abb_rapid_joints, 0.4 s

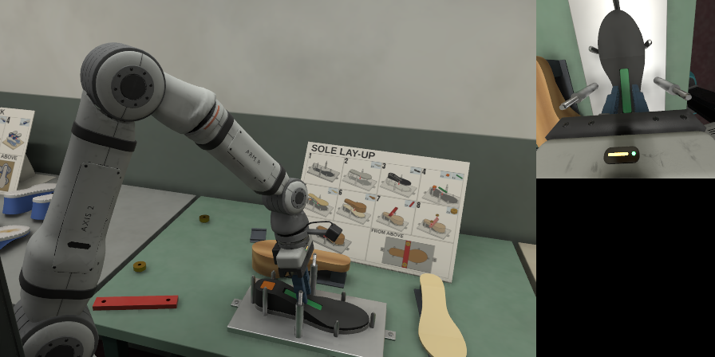R joints 57 16 120 -16 37 62, 285 -406 65, -6 -21 -98, -96 28 0, 23. Torso joints 379. Base. Camera -472 -333 631, 93 1 -38, 2 -100 2
MoveAbsJ [56.5,16.1,120.0,-15.5,36.8,61.8], vmax, fine, tool0;
g_MoveTo 23.0;
Set_torso [379.3];
Set_base [0.0,0.0,0.0];

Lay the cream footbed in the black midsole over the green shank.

MoveAbsJ [57.1,14.5,118.4,-13.8,38.9,57.6], vmax, fine, tool0;
g_MoveTo 63.0;
